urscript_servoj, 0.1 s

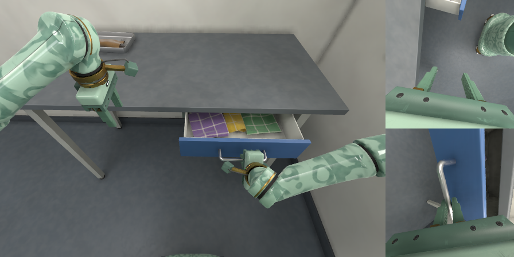R joints 80 39 -126 120 28 -91 54, 451 -181 771, 72 -2 -69, 69 -1 72, 12. L joints 71 41 -53 108 126 -142 21, 491 216 970, 8 0 -100, -100 1 -8, 60. Torso joints 296. Base. Head 0 52. Camera 157 -1 1325, 62 0 -79, 0 -100 0
servoj([1.3905, 0.6777, -2.1921, 2.1013, 0.4895, -1.5906, 0.9480]) # right
rq_move(228) # right
servoj([1.2395, 0.7152, -0.9228, 1.8917, 2.2013, -2.4808, 0.3656]) # left
rq_move(116) # left
set_torso([0.296])
set_base([0.000, 0.000, 0.0000])
set_head([-0.0017, 0.9078])

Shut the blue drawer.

servoj([1.4334, 0.6524, -2.1922, 2.0254, 0.5016, -1.5017, 0.9098]) # right
rq_move(255) # right
servoj([1.2362, 0.7146, -0.9205, 1.8895, 2.1988, -2.4803, 0.3621]) # left
set_base([0.000, 0.000, -0.0001])
set_head([-0.0005, 0.9076])
